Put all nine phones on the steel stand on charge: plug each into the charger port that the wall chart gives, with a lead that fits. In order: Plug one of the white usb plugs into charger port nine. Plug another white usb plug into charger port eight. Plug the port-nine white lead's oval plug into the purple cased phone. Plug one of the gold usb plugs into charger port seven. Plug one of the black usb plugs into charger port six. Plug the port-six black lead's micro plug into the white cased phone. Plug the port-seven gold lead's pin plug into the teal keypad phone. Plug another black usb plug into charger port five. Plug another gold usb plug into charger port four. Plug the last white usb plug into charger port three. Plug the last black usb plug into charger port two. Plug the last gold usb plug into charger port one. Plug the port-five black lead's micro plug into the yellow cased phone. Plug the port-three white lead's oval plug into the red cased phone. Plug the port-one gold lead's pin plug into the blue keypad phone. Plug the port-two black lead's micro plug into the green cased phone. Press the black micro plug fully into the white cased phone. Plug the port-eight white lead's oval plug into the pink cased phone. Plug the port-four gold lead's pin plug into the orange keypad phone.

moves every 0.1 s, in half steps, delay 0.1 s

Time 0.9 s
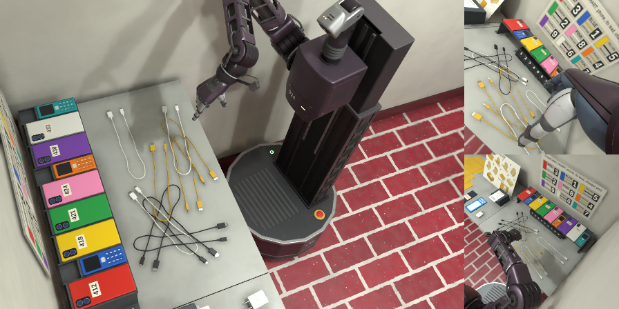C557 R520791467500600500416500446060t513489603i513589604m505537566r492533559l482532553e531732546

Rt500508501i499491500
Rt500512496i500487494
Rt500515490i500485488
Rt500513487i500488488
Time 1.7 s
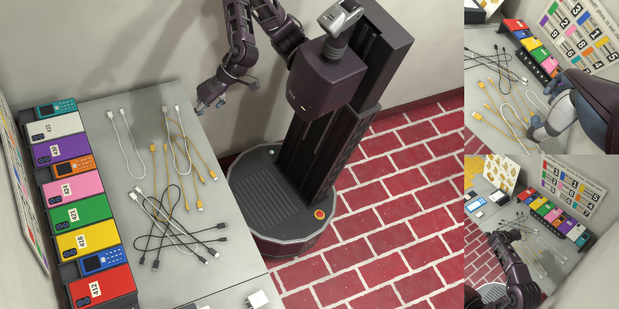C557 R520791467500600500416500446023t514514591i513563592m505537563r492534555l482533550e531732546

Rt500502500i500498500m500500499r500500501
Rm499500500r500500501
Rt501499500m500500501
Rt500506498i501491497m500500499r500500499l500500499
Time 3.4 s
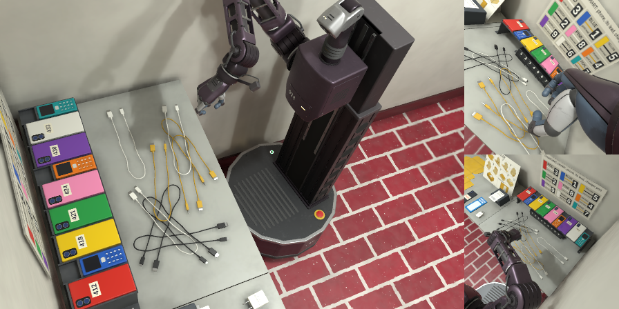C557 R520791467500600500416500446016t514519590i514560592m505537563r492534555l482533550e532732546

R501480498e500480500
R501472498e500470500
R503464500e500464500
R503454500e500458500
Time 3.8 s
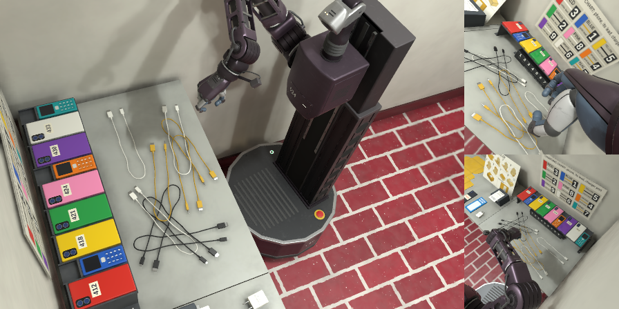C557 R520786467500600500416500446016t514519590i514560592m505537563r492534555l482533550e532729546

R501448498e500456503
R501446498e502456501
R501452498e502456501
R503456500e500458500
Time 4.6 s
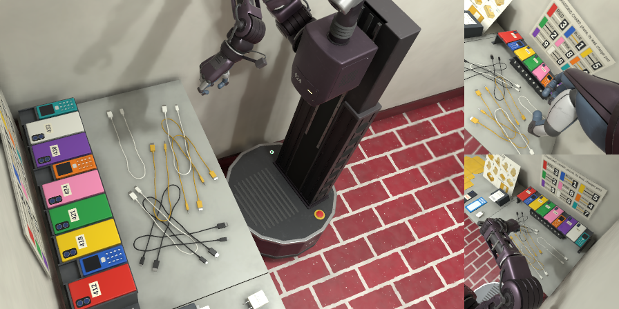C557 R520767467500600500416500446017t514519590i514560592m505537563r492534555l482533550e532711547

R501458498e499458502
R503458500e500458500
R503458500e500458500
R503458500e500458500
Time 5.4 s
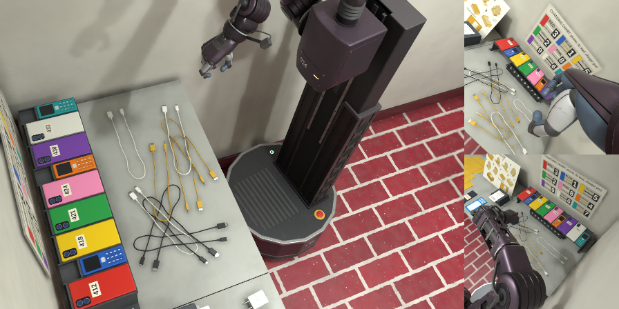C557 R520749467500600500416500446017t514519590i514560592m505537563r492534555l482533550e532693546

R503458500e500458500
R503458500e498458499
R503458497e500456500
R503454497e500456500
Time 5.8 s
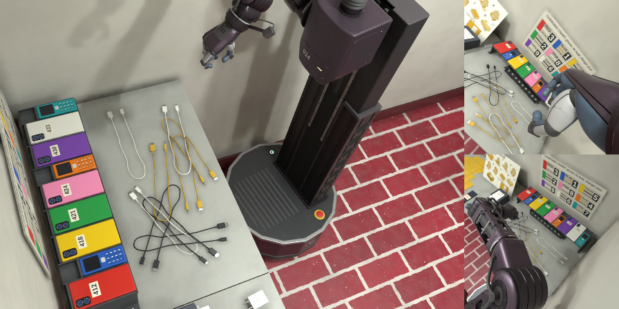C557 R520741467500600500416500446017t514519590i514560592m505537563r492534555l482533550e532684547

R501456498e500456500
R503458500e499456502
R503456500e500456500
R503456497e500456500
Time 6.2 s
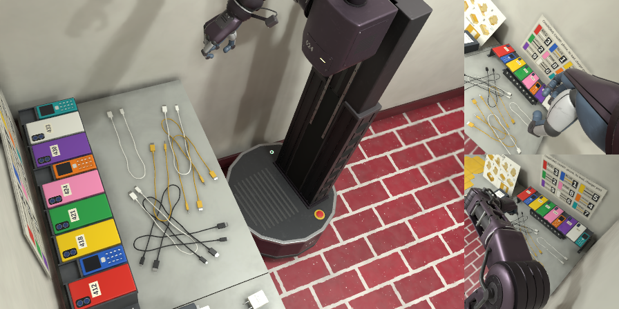C557 R520732467500600500416500446017t514519590i514560592m505537563r492534555l482533550e532675546

R503462497e498458499
R501474498e497464497
R503484500e498476499
R503492500
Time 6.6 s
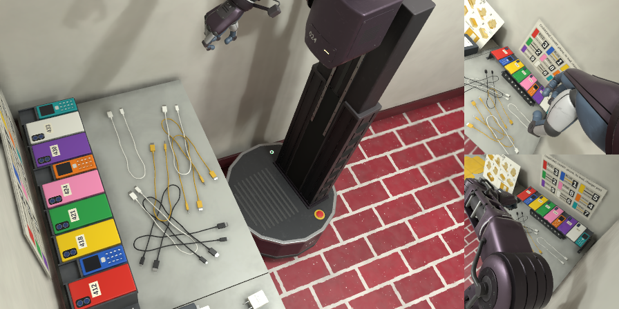C557 R520725467500600500416500446017t514519590i514560592m505537563r492534555l482533550e532666546

hold
hold
hold
hold
B502500505
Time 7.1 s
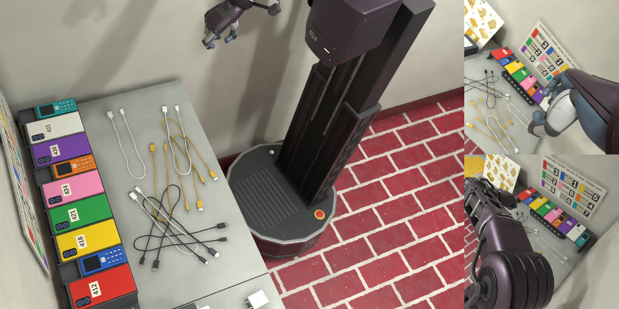C557 R520724467500600500416500446017t514519590i514560592m505537563r492534555l482533550e532665546

B506500513
B510500522
B514501531
B518501540
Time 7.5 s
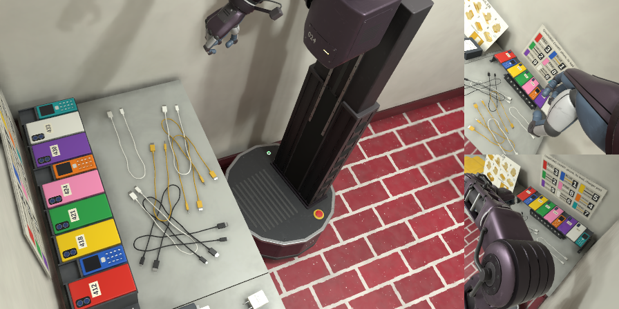C557 R520724461500600500419500442017t514519590i514560592m505537563r492534555l482533550e529665542

B521501548
B524502555
B527502561
B530502568
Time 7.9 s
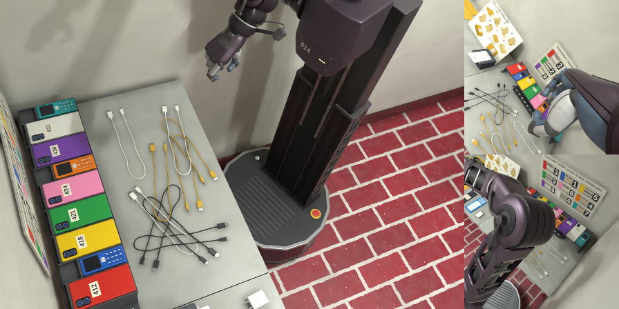C557 R523724441500600500429500430017t514519590i514560592m505537563r492534555l482533550e520665523

B532503573
B533503576
B534503578
B535503580
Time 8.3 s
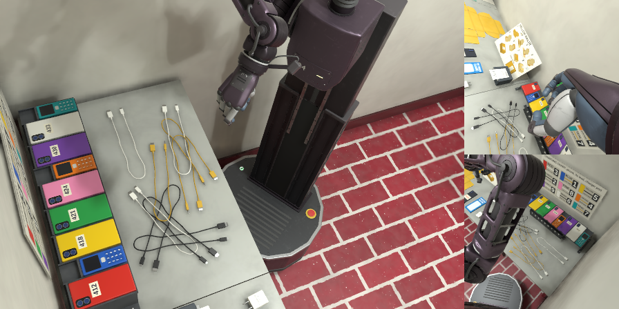C557 R532724412500600500446500416017t514519590i514560592m505537563r492534555l482533550e511665493

B535503580
B535503580
B535503580
B533503575
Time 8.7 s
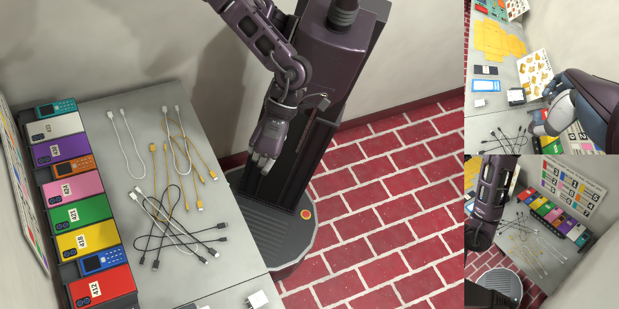C557 R549724384500600500469500405017t514519590i514560592m505537563r492534555l482533550e509665457

B532503572
B530503568
B527502562
B524501555
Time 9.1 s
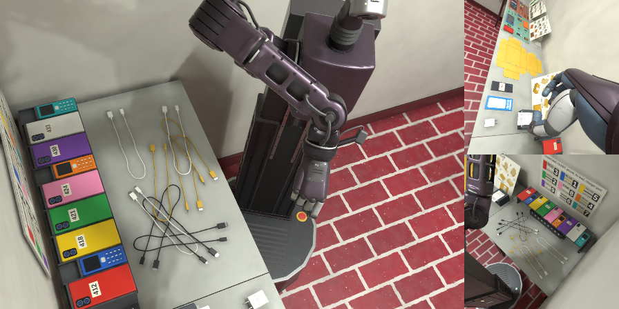C557 R569724363500600500489500401017t514519590i514560592m505537563r492534555l482533550e514665425

B521501549
B518501540
B514501531
B510500522
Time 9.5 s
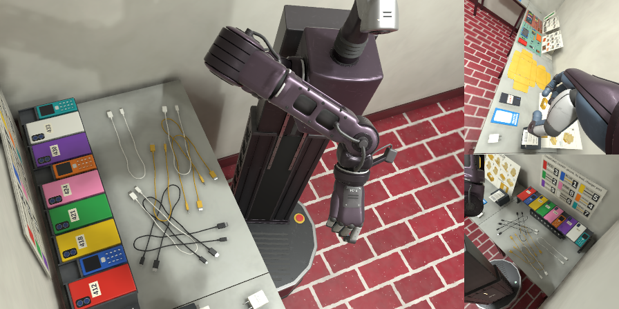C557 R584724352500600500503500400017t514519590i514560592m505537563r492534555l482533550e522665405

B505500513
hold
hold
hold
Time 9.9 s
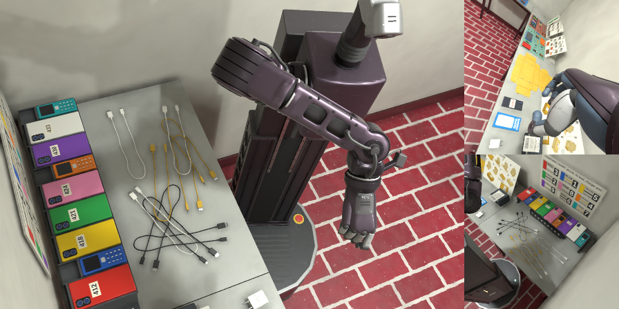C557 R588724350500600500507500400017t514519590i514560592m505537563r492534555l482533550e525665399

hold
hold
E497501
E482506
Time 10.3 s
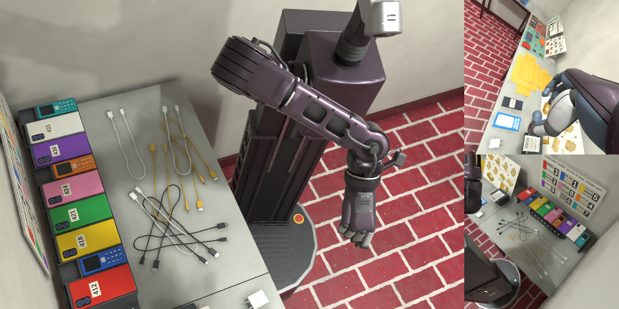C557 R588724350500600500507500400017t514519590i514560592m505537563r492534555l482533550e525665399

E456514
E425523
E395532
E370540
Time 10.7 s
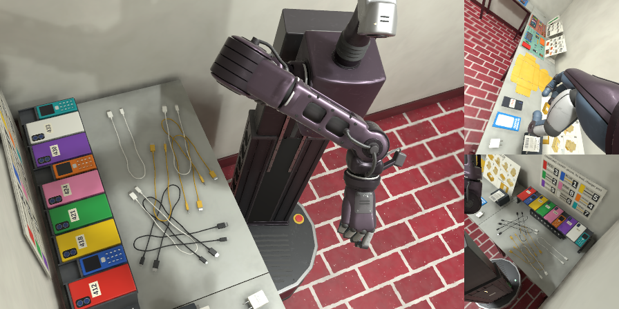C557 R588724350500600500507500400017t514519590i514560592m505537563r492534555l482533550e525665399

E353546
E343549
E342550
E351547
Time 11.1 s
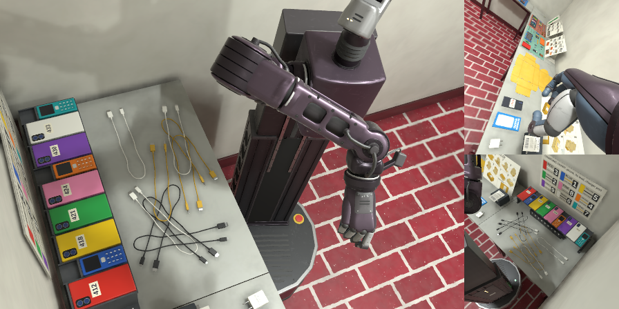C557 R588724350500600500507500400017t514519590i514560592m505537563r492534555l482533550e525665399

E369541
E394533
E426523
E458513
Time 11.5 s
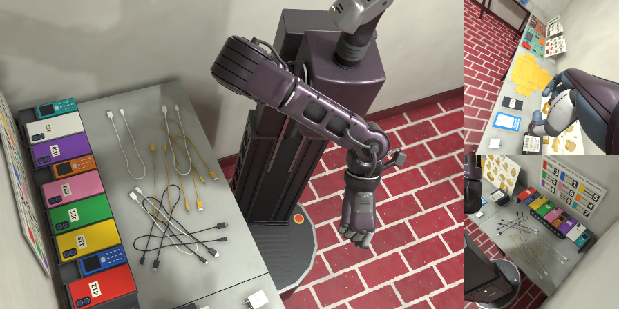C557 R588724350500600500507500400017t514519590i514560592m505537563r492534555l482533550e525665399

hold
hold
hold
hold
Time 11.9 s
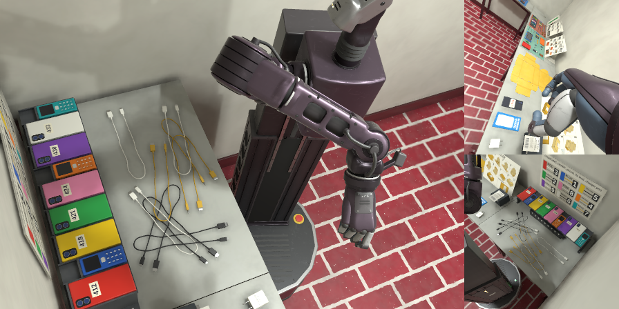C557 R588724350500600500507500400017t514519590i514560592m505537563r492534555l482533550e525665399

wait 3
R502502500502498500500
R499508498503494503500
R496514493505490505500
R492524490509486506500
R489532487512482509500e482532471
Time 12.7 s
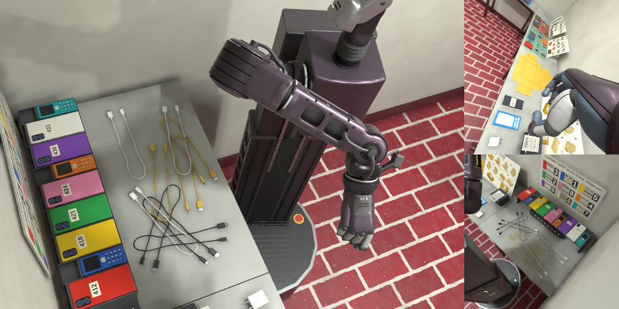C557 R587726350498600502511503401017t514519590i514560592m505537563r492534555l482533550e524667398

R483540484514476510500e480542464
R480550481516472512500e476548463
R474560479517468513500e475556461
R468568480519462513500e470564462
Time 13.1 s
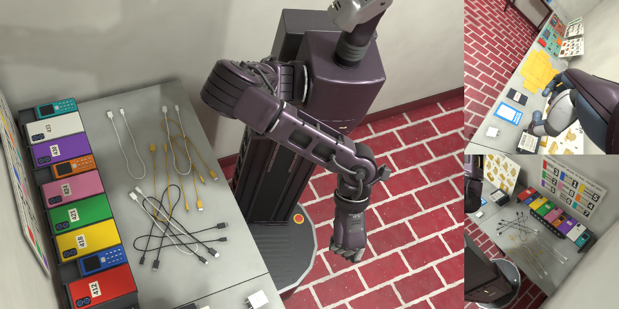C557 R583734347490599511526513404017t514519590i514560592m505537563r492534555l482533550e520674391

R462578480520458511500e465572465
R453590482520456509500e464580469
R446600487522452510500e464586472
R438610491523450508500e462594478
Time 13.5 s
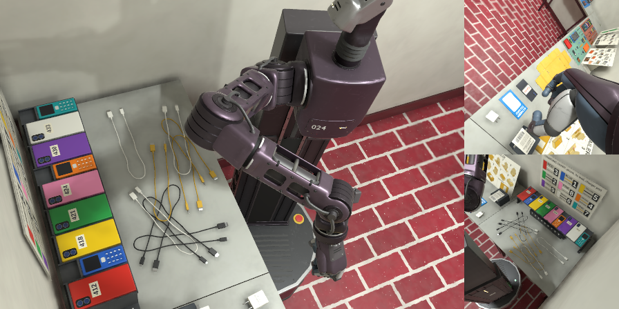C557 R575750342478595521550529419017t514519590i514560592m505537563r492534555l482533550e514689384

R431618497523448508500e460596488
R422628507523446506500e460600496
R415634520522444501500e457600508
R407640533523444499500e456600518
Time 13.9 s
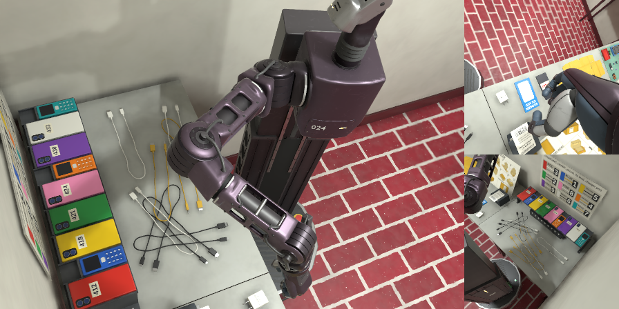C557 R560774342465590526573544448017t514519590i514560592m505537563r492534555l482533550e506709380

R402638546521444497500
R398638563522444495500
R394634577522444493500e460582546
R392626589521446491500e460576554
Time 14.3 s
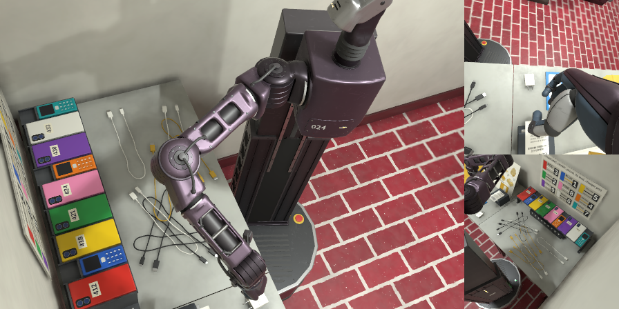C557 R539803350456586525587547488017t514519590i514560592m505537563r492534555l482533550e498728385

R389616600521448489500e463568557
R390604611522450487500e464550561
R394590620522452485500e469542560
R398576621520456484500e471532561
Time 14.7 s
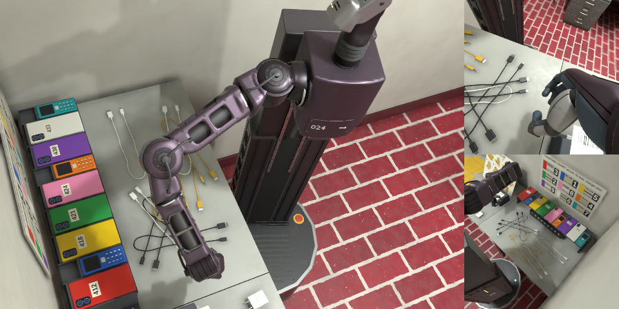C557 R516828370455586522588539528017t514519590i514560592m505537563r492534555l482533550e490742397

R402560622518460484500e473524559
R409548620518462484500e476518556
R414534613518464484500e479512551
R425522605516468485500
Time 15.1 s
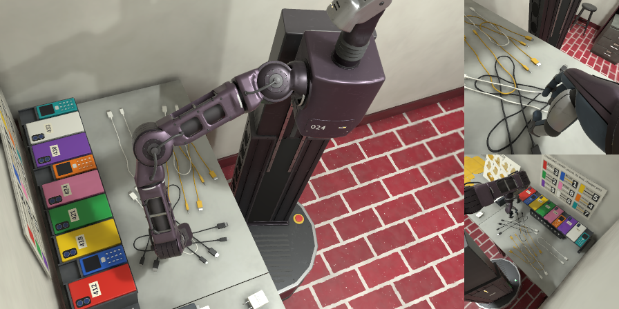C557 R495841395459588522579522557017t514519590i514560592m505537563r492534555l482533550e485747409

R433512595514474487500
R442506585514478487500
R452502570513482489500
R464500555510486492500
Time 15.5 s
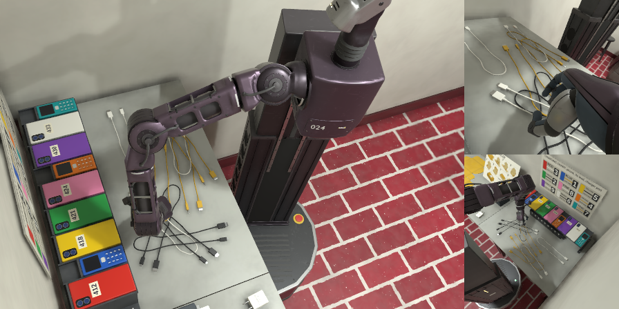C557 R480845416464590524568508573017t514519590i514560592m505537563r492534555l482533550e481747417

R473498541508488494500
R486498525
R493498513
R499498504500500500500
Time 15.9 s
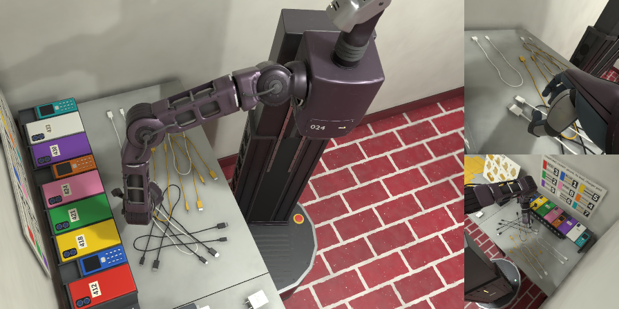C557 R474845425467591526561500579017t514519590i514560592m505537563r492534555l482533550e480747420

hold
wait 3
R502498499
R503498497
hold
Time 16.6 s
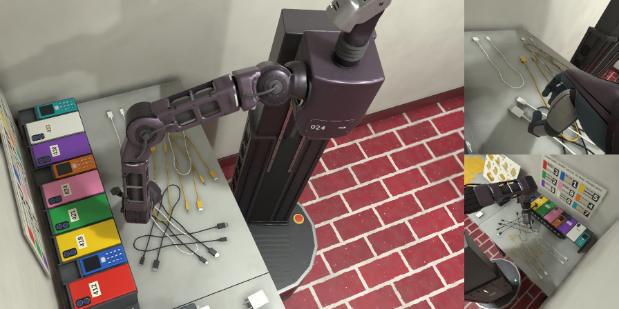C557 R474845425467591526561500579017t514519590i514560592m505537563r492534555l482533550e480747421

hold
hold
R492506508497504497500t500501500i500499499
R482516516492510492500t501505499i501494498m500500499l501500499
R476530521487516486500t500503500i500497500m499500500l501500500
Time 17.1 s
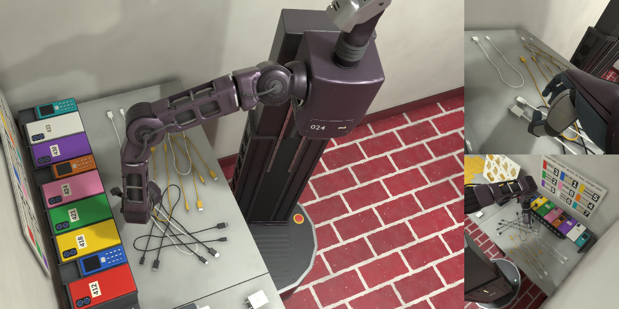C557 R473845425468591525562500578016t514519590i514560592m505537563r492534555l482533550e480747421

R477544519483520485500t501507498i501494498m500500499r500500499l500500499
R482550514484518488500t500500501i500501501m500500501r500500501l500499500
R489548510488514491500t500503499i501495498m500500499r500500499l500500499
R497540503493508494500t499497501i499502501m500500501r500500501l500500501
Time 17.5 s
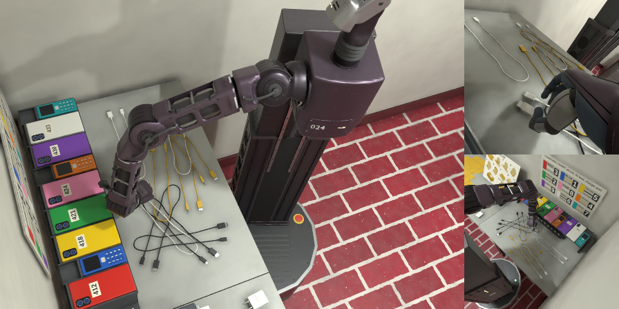C557 R469854429479596519572501570008t515525589i515555590m505537562r492534555l482533550e481753423

R500530502
R502520500t500497501
R502514500
hold
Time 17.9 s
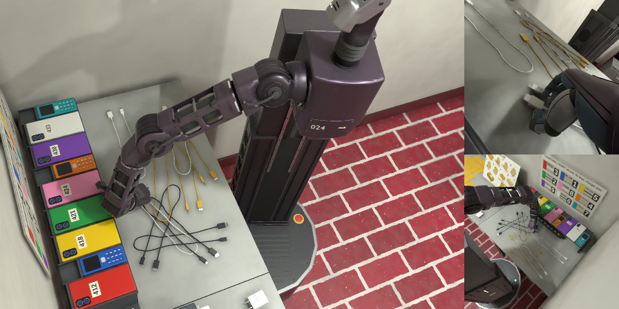C557 R468861429483597517574501567011t514522590i514557591m505536563r492534556l482533550e485761422

hold
Ri500501501
R502502500i500501502
hold
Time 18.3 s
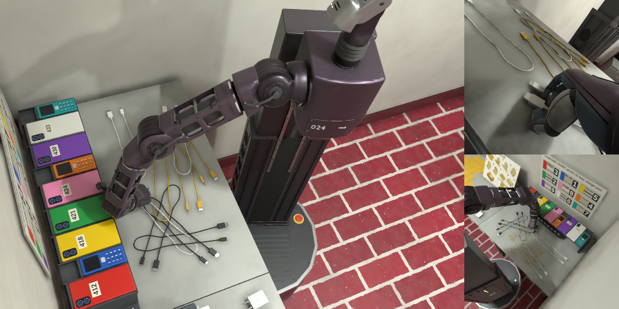C557 R468861429483597517574501567012t514522591i514556590m505536563r492534556l482533550e486762422

Rt500505500i500497501
Ri500496501
hold
Ri500496501
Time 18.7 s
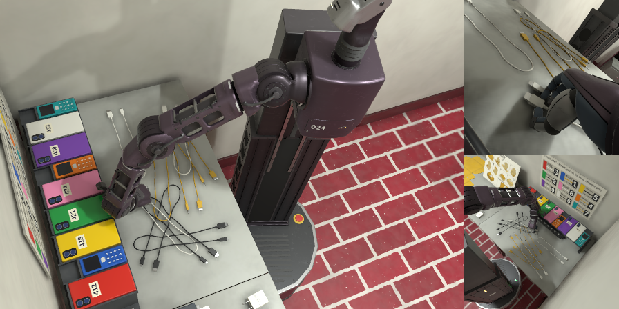C557 R468861429483597517574501567007t514526591i515553591m505536563r492534556l482533550e486762422

Rt500499500i500499500
Rt500501498i500497498m500500499r500500499l501500499
Rt501505497i501494497m500500497r500500497l501500498
Rt501509496i502491496
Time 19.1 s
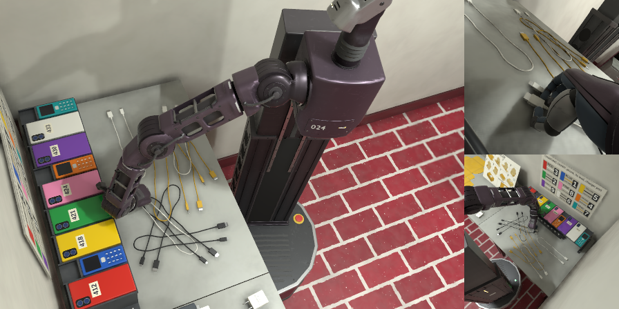C557 R468862429483597517574501567006t514526590i515552591m505536562r492534555l482533550e486762422

R502500500503500503500t501508497m500500497l501500498
R500500498510500509500t501509497i502491497m500500497r500500498l500500498
R500500498515500514500i501491496r500500498
R500498500517500516500t501509496i501490496m500500497r500500498l500500498
